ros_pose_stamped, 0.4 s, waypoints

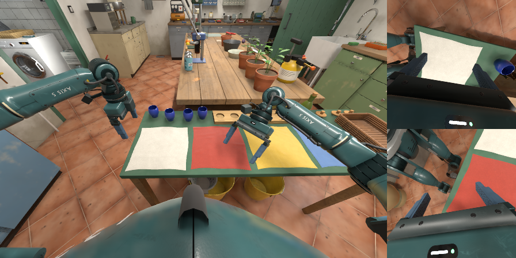R 391 -165 909, -46 47 -75, 81 57 -13, 110. L 489 255 943, 0 -1 -100, 100 1 0, 110. Base. Head 0 45. Camera 111 0 1296, 71 0 -71, 0 -100 0
right_pose: {position: {x: 0.3912, y: -0.1654, z: 0.9094}, orientation: {x: -0.450, y: -0.821, z: -0.104, w: 0.335}}
right_gripper: {position: 0.1100}
left_pose: {position: {x: 0.4888, y: 0.2548, z: 0.9428}, orientation: {x: 0.704, y: 0.710, z: -0.001, w: 0.003}}
left_gripper: {position: 0.1100}
base: {forward: 0.0000, left: 0.0000, turn_left: 0.000}
head: {pan: 0.000, tilt: 0.785}

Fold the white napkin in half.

right_pose: {position: {x: 0.4390, y: -0.0290, z: 0.9138}, orientation: {x: -0.595, y: -0.776, z: 0.017, w: 0.208}}
left_pose: {position: {x: 0.4888, y: 0.2549, z: 0.9432}, orientation: {x: 0.704, y: 0.710, z: -0.001, w: 0.003}}
base: {forward: -0.0001, left: -0.0001, turn_left: 0.000}
head: {pan: 0.002, tilt: 0.783}
